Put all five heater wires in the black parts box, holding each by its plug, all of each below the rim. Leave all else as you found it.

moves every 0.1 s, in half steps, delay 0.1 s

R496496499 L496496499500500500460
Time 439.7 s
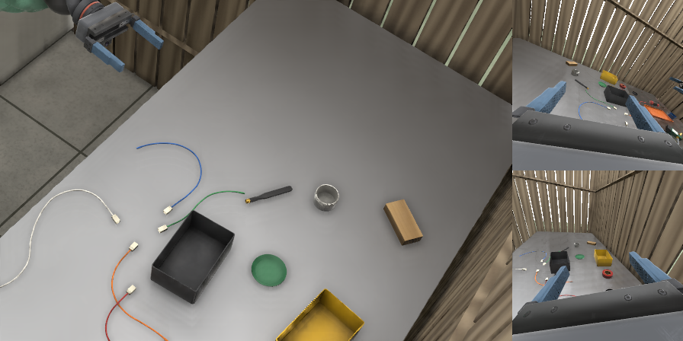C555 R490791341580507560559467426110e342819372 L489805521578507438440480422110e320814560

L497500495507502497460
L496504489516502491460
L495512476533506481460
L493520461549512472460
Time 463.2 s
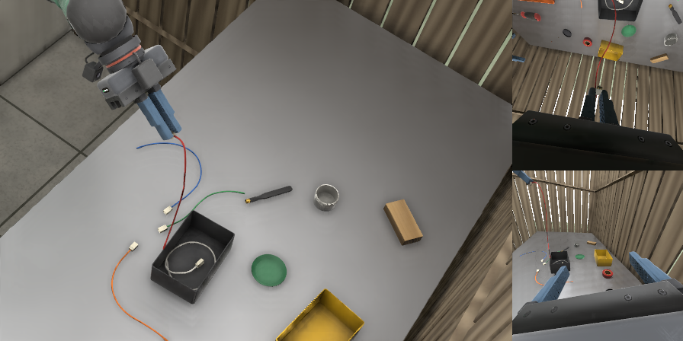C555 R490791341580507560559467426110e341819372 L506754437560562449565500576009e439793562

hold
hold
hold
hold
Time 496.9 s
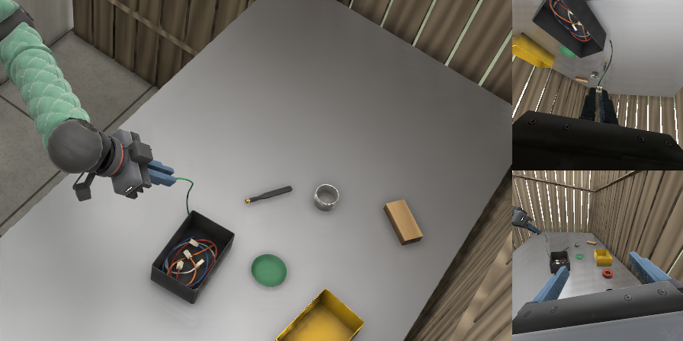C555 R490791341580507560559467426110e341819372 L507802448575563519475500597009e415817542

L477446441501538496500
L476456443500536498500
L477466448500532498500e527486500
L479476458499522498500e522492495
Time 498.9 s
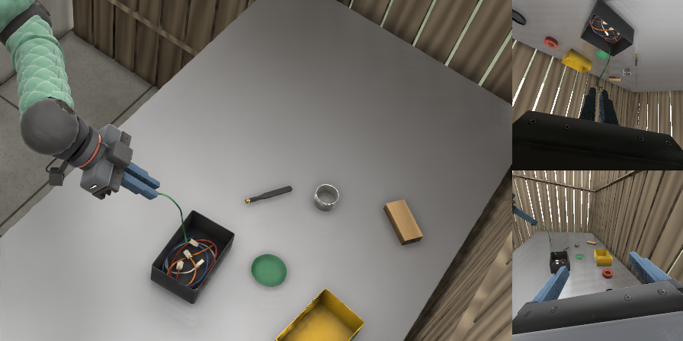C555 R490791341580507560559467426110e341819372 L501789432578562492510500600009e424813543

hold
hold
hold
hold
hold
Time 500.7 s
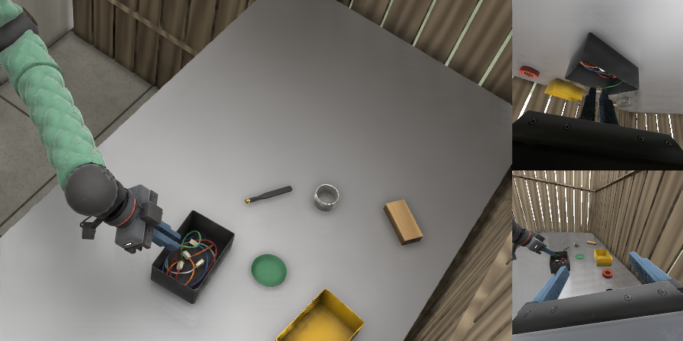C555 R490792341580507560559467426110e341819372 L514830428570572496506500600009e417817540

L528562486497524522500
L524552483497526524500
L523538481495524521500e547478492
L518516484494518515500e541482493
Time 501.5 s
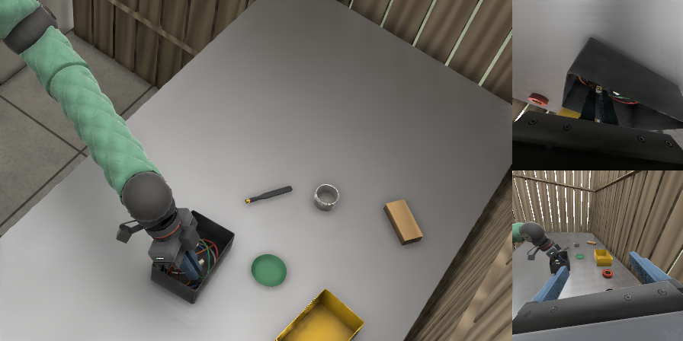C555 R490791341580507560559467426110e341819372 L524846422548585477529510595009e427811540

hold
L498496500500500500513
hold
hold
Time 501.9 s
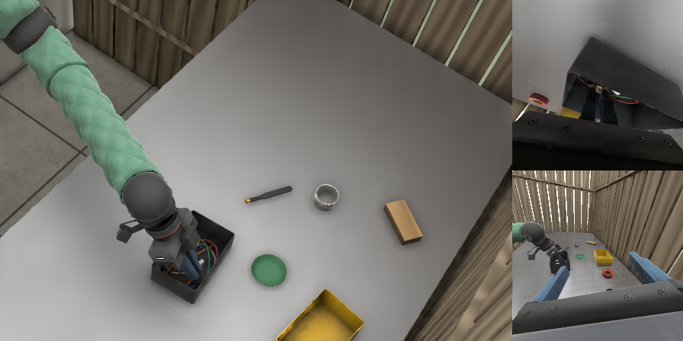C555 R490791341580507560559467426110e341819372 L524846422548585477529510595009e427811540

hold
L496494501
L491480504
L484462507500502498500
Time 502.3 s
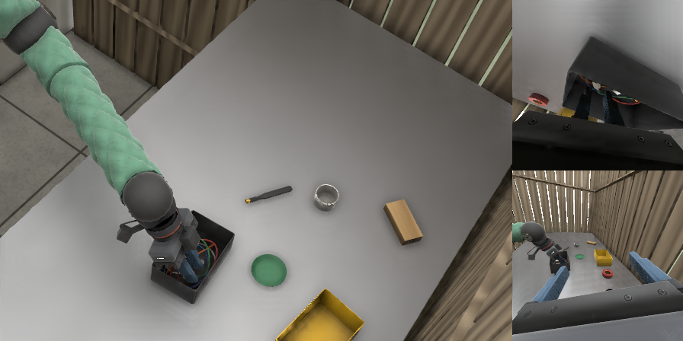C555 R490791341580507560559467426110e341819372 L524846423548585477529510595022e427811540

L469440519501502496500
L454428532501504494540
L437424549501510488540
L433424558502514482540
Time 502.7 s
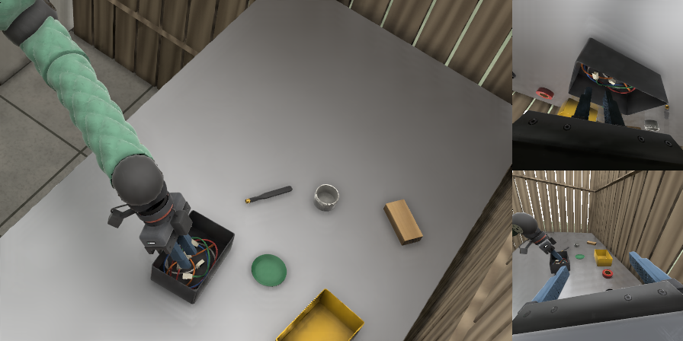C555 R490791341580507560559467426110e341819372 L518836426549584476531509595022e426810546

L435420559503516480540
L446416549503514480540e497460577
L464430533502510484536
L479454518502508490500
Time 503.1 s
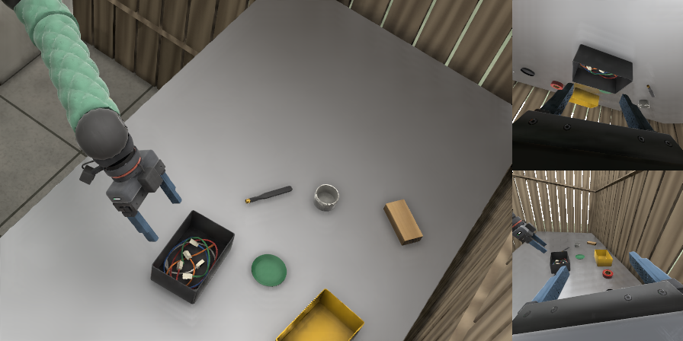C555 R490791342580507560559467426110e341819372 L506819438557577472541503591095e422803565

L490476506501504494500
hold
L496496499
hold
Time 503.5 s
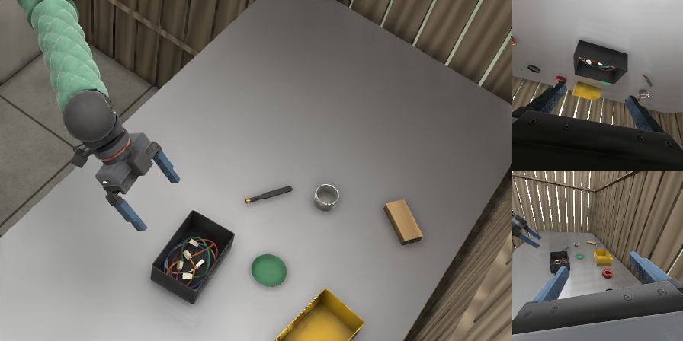C555 R490791341580507560559467426110e342819372 L504813440560574471544500590110e422800570

hold
hold
hold
hold
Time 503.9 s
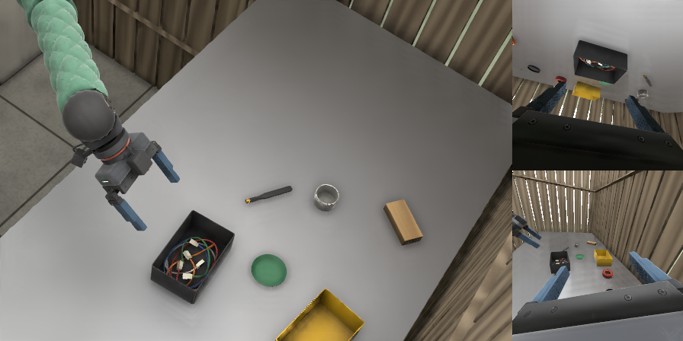C555 R490791341580507560559467426110e341819372 L503813440560574471544500590110e422800570

hold
hold
hold
hold
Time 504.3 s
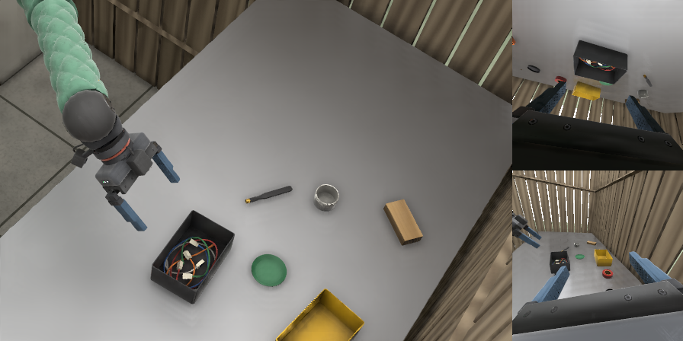C555 R490791341580507560559467426110e341819372 L503813440560574471544500590110e422800570

hold
hold
hold
hold
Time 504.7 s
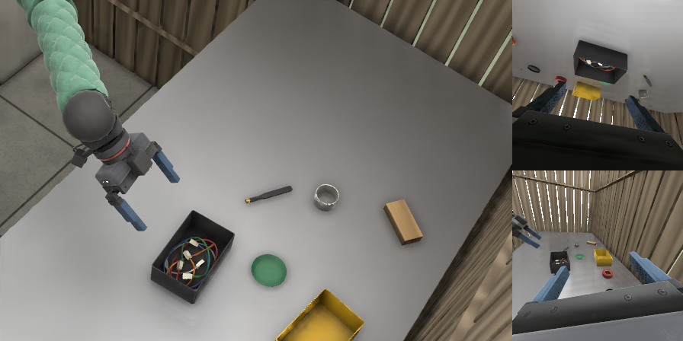C555 R490791341580507560559467426110e341819372 L503813440560574471544500590110e422800570

done
